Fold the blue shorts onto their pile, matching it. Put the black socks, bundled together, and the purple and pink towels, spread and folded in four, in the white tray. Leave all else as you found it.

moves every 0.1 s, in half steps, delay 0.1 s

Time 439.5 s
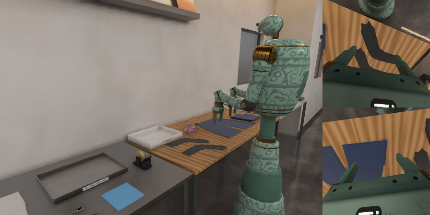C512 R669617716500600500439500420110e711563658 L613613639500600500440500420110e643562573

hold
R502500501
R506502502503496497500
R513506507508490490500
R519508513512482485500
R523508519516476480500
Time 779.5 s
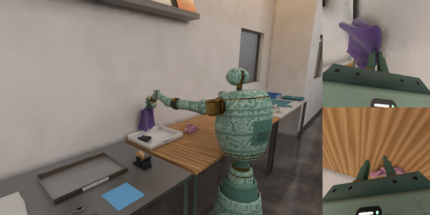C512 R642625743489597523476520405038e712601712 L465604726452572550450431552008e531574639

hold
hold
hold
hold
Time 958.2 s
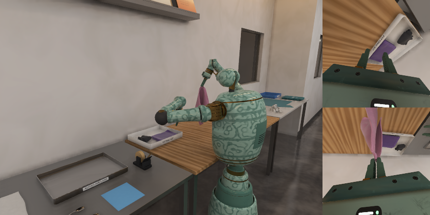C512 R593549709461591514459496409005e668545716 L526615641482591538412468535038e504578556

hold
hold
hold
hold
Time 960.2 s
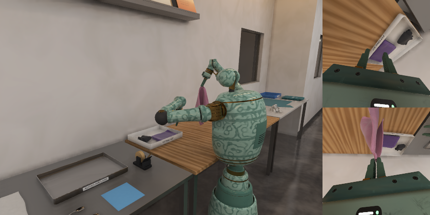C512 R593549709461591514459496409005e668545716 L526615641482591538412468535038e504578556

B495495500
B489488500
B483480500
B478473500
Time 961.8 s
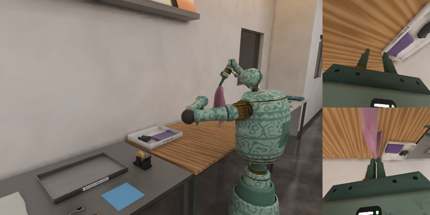C512 R633549712461591514459497409005e708545720 L566615644482591538412468535038e545578560

hold
hold
hold
hold
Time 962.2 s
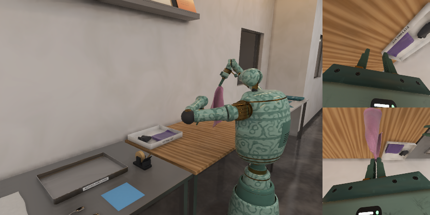C512 R633549712460591514459496409005e708545720 L567615644482591538412468535038e545578560

hold
hold
hold
hold
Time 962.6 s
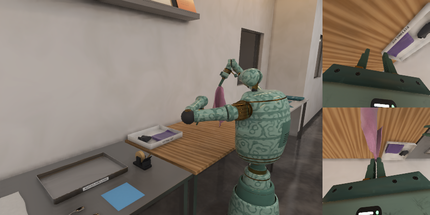C512 R633549712460591514459496409005e708545720 L567615644482591538412468535038e545578560

hold
hold
hold
hold
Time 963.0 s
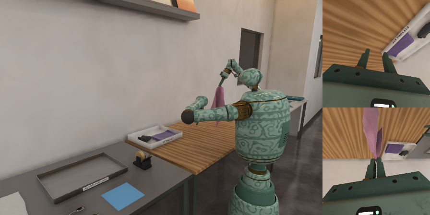C512 R633549712461591514459496409005e708545720 L567615644482591538412468535038e545578560

hold
hold
hold
hold
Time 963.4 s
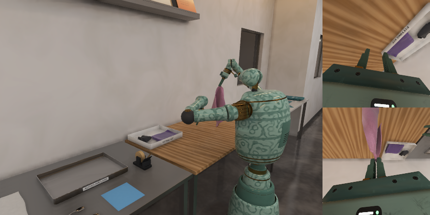C512 R633549712461591514459496409005e708545720 L567615644482591538412468535038e545578560

hold
hold
hold
hold
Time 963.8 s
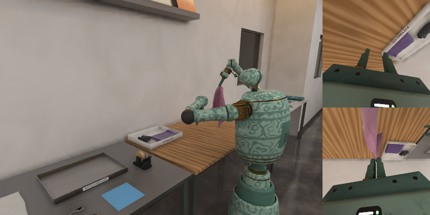C512 R633549712461591514459496409005e708545720 L567615644482591538412468535038e545578560

hold
hold
hold
hold
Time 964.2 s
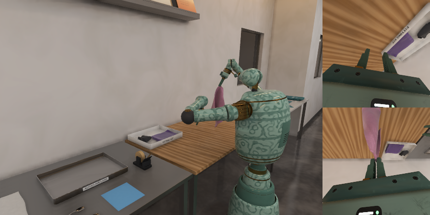C512 R633549712461591514459496409005e708545720 L567615644482591538412468535038e545578560

hold
hold
hold
hold
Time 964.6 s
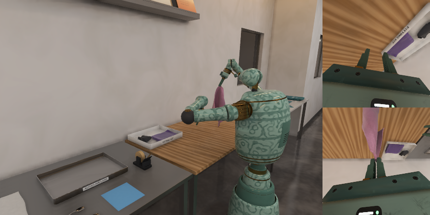C512 R633549712461591514459496409005e708545720 L567615644482591538412468535038e545578560

hold
hold
hold
hold
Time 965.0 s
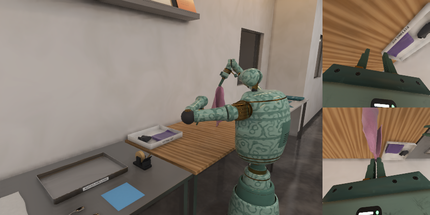C512 R633549712461591514459496409005e708545720 L567615644482591538412468535038e545578560

hold
hold
hold
hold
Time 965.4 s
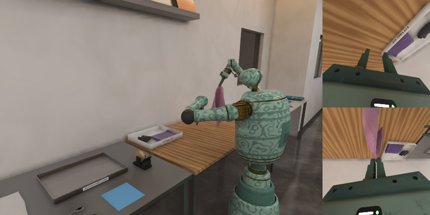C512 R633549712461591514459496409005e708545720 L567615644482591538412468535038e545578560

hold
hold
hold
hold
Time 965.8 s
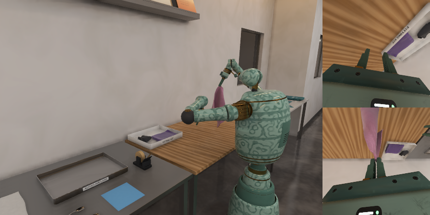C512 R633549712461591514459496409005e708545720 L567615644482591538412468535038e545578560

hold
hold
hold
hold
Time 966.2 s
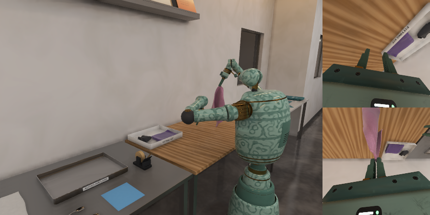C512 R633549712461591514459496409005e708545720 L567615644482591538412468535038e545578560

hold
hold
hold
hold
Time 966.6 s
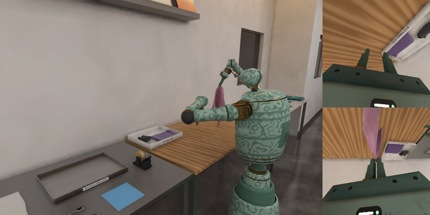C512 R633549712461591514459496409005e708545720 L567615644482591538412468535038e545578560

hold
hold
hold
hold
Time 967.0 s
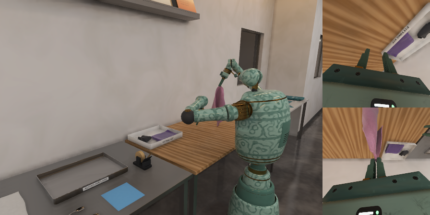C512 R633549712461591514459496409005e708545720 L567615644482591538412468535038e545578560

hold
hold
hold
hold
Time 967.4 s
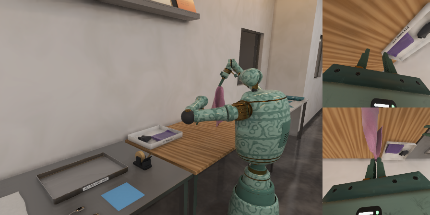C512 R633549712461591514459496409005e708545720 L567615644482591538412468535038e545578560

hold
hold
hold
hold
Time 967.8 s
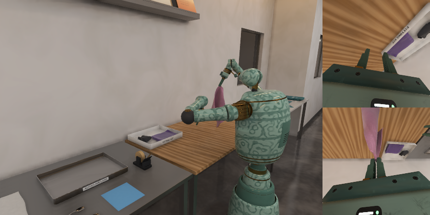C512 R633549712461591514459496409005e708545720 L567615644482591538412468535038e545578560

hold
hold
hold
hold
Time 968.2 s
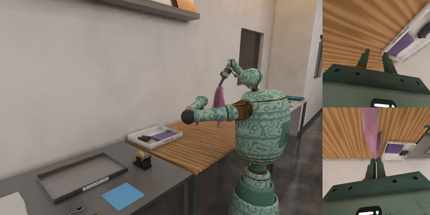C512 R633549712461591514459496409005e708545720 L567615644482591538412468535038e545578560

hold
hold
hold
hold
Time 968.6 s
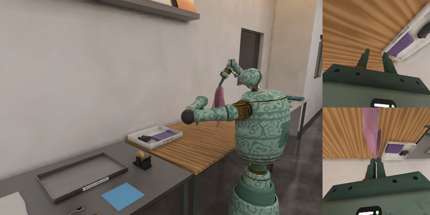C512 R633549712461591514459496409005e708545720 L567615644482591538412468535038e545578560

hold
hold
hold
hold
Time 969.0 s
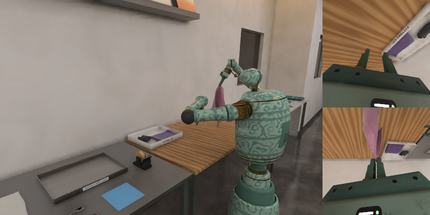C512 R633549712461591514459496409005e708545720 L567615644482591538412468535038e545578560

hold
hold
hold
hold
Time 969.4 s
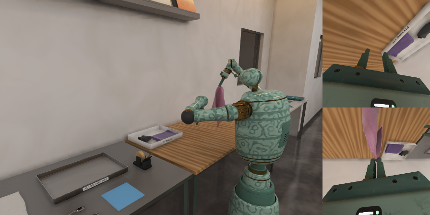C512 R633549712461591514459496409005e708545720 L567615644482591538412468535038e545578560

hold
hold
hold
hold
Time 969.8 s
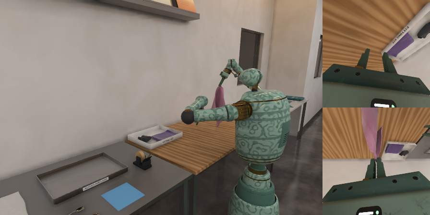C512 R633549712461591514459496409005e708545720 L567615644482591538412468535038e545578560

hold
hold
hold
hold
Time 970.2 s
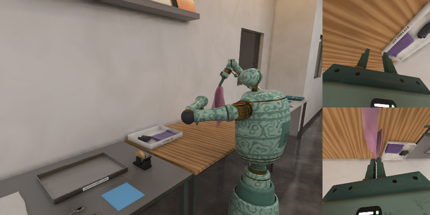C512 R633549712461591514459496409005e708545720 L567615644482591538412468535038e545578560

hold
hold
hold
hold
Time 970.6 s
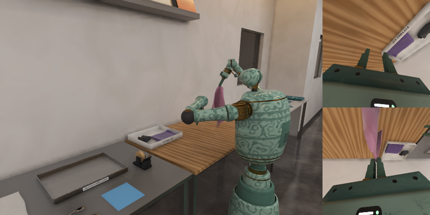C512 R633549712461591514459496409005e708545720 L567615644482591538412468535038e545578560

hold
hold
hold
hold
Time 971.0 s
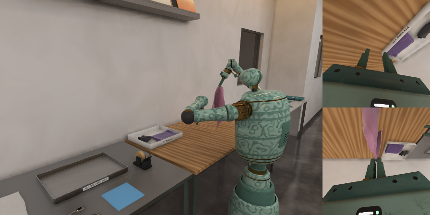C512 R633549712461591514459496409005e708545720 L567615644482591538412468535038e545578560

hold
hold
hold
hold
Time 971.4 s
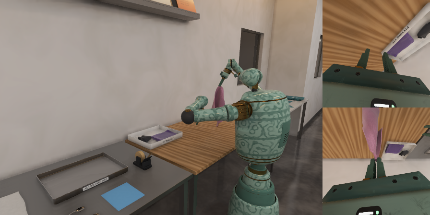C512 R633549712461591514459496409005e708545720 L567615644482591538412468535038e545578560

hold
hold
hold
hold
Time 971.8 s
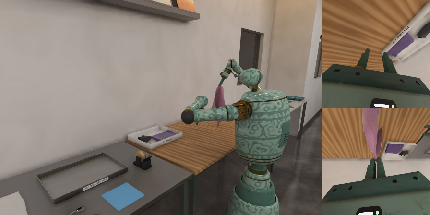C512 R633549712461591514459496409005e708545720 L567615644482591538412468535038e545578560

hold
R496498499502494501500 L503500499503500499500
R491498497504488499500 L503500499508500496503
R483498494506480500500 L504502499511500493500
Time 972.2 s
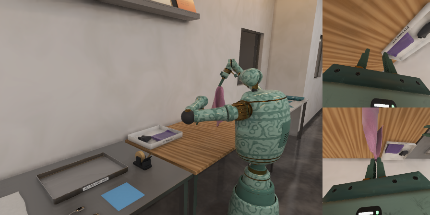C512 R633549712460591514462497408005e707545720 L567615644482590539412468534038e545579558

R479496493508476501500e485498499 L506504500513502492500
R479496493511474500500e485498499 L508506503514502490500
R479494493511472500500e481500500 L508504501514500490500
R479496493508472501500e477504500 L508504501516500491500
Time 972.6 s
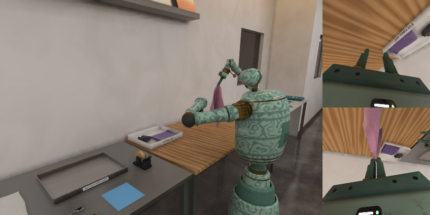C512 R628548711458590512480504402005e703545720 L568616645488587548410470532041e546583553

R479496493508474501500e474510501 L508506501516502491500
R479496493511474500500 L508506503514502490500
R480496491511472500500 L508506501514500490503
R482496491510472501500 L508506501516500491500
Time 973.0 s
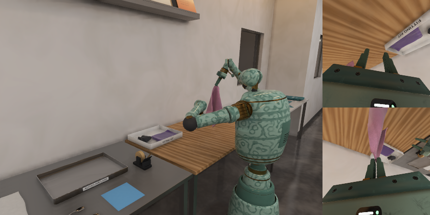C512 R623547710456589510501511401005e698547720 L570618645495581558408474529041e547587546

R482496491510474501500 L508506501516502491500
R480496491509474499500 L510506501514502490500
R480496491509474499500 L510506501514500490500
R482496491510474501500e486498497 L510506501514500490500
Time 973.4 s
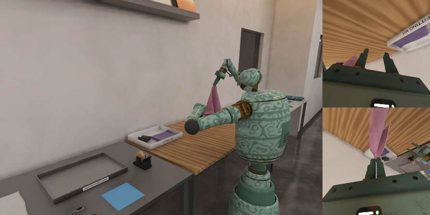C512 R619547708454589506521518404005e692548720 L571619646501574567406477527044e549590540

R482496491510474501500e491494497 L510508501514502490500
R482494490513474500500 L510508501514502490500
R482496490513474500500 L510510501512502489503
R482496491512474502500 L510510501510502489500
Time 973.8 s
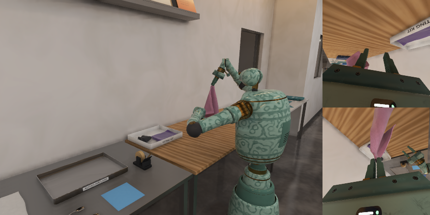C512 R614546706453588505540526412005e689548719 L574621646507567574405482526044e552592535

R482496491512474502500 L512510502513502488500
R484496490513476500500 L514510503513502488500
R482496490513476500500e483496494 L515512501512502489500
R482496490512474502500e487496495 L514512503510502489500
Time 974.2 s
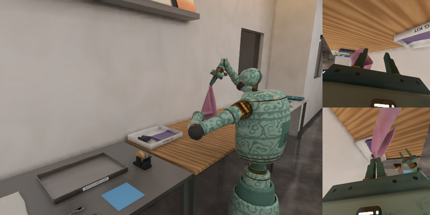C512 R610545704452587503556534425005e685549718 L576624647514559580404488526047e554595532

R484496490512474502500e482502496 L514512503511504487500
R484494490513474500500e475504493 L514512503513504488500
R483496488511474500500e475504493 L514514503512502489503
R483496488511474500500e483500494 L516514503510502489500
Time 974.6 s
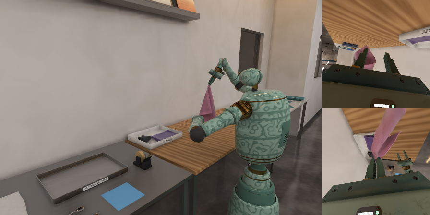C512 R606545702451587501570541441005e680549716 L579627647521550584404494527048e555598530

R484496490512476502500e489498496 L515514505510502489500
R490496492510480501500e491500497 L511510504510500491500
R494496494506486500500e491502497 L508506501506500494500
Re494500498 L504504499503500497500
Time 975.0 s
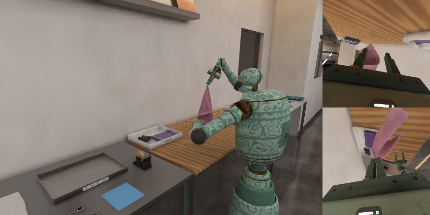C512 R603544700450587500578545457005e677549715 L582630648525542587404499528050e557600529

R498498499
hold
hold
hold
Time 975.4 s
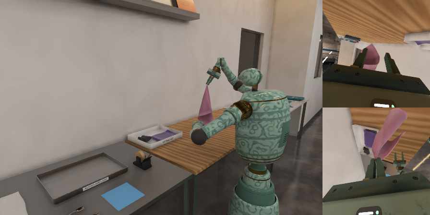C512 R603544700450587499579545458005e677549715 L582630648525541588404500528050e557600529

hold
hold
hold
hold
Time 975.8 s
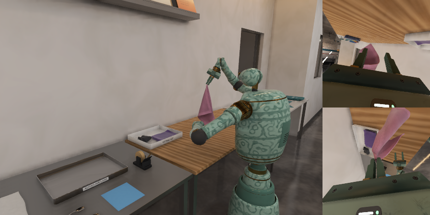C512 R603544700450587499579545458005e677549715 L582630648525541588404500528050e557600529

hold
hold
hold
hold
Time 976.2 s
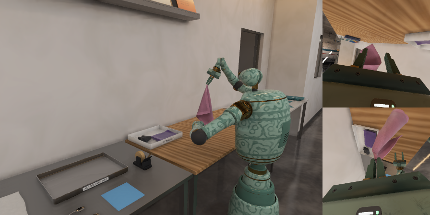C512 R603544700450587499579545458005e677549715 L582630648525541588404500528050e557600529

hold
hold
hold
hold
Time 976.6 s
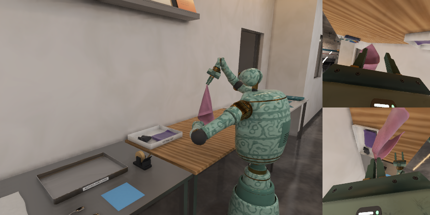C512 R603544700450587499579545458005e677549715 L582630648525541588404500528050e557600529

hold
hold
hold
hold
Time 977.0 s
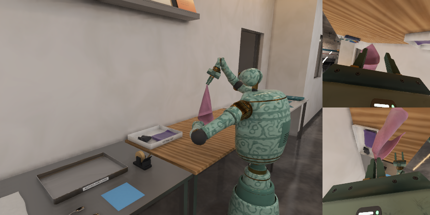C512 R603544700450587499579545458005e677549715 L582630648525541588404500528050e557600529

hold
hold
hold
hold
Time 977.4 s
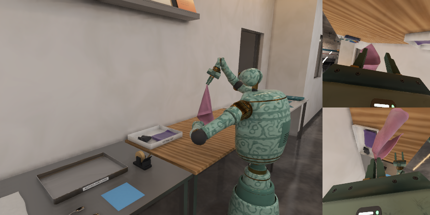C512 R603544700450587499579545458005e677549715 L582630648525541588404500528050e557600529

hold
hold
hold
hold
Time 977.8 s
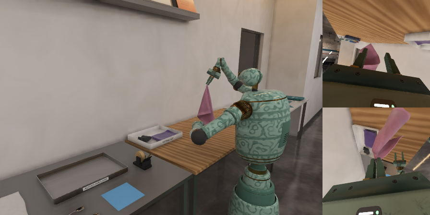C512 R603544700450587499579545458005e677549715 L582630648525541588404500528050e557600529

hold
hold
hold
hold
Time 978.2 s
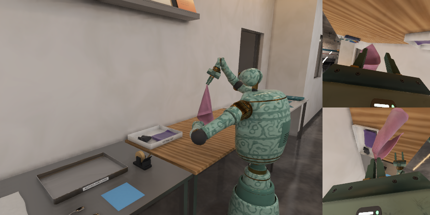C512 R603544700450587499579545458005e677549715 L582630648525541588404500528050e557600529

hold
hold
hold
hold
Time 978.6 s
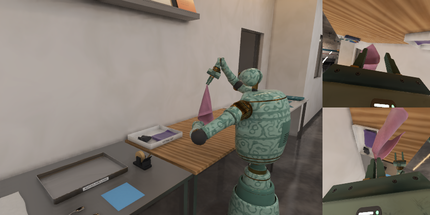C512 R603544700450587499579545458005e677549715 L582630648525541588404500528050e557600529

hold
hold
hold
hold
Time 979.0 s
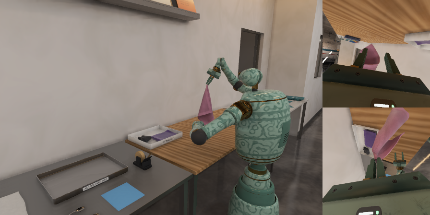C512 R603544700450587499579545458005e677549715 L582630648525541588404500528050e557600529

hold
hold
hold
hold
